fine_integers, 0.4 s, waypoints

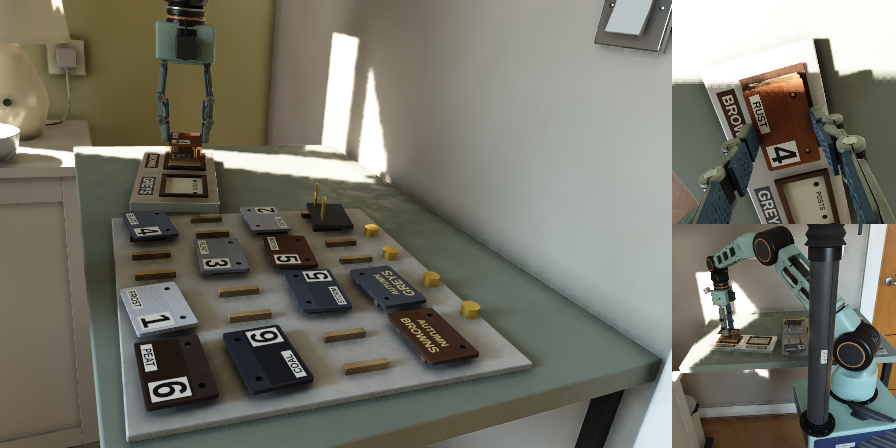R 484 395 77, 0 -1 -100, 96 -29 0, 55. Base. Camera 195 -588 319, 50 78 -37, 86 -50 11
48379,39511,7658,25156,18707,-22,5484,0,0,0

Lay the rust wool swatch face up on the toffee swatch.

48369,39526,6549,25160,18709,-9,4906,-1,1,0
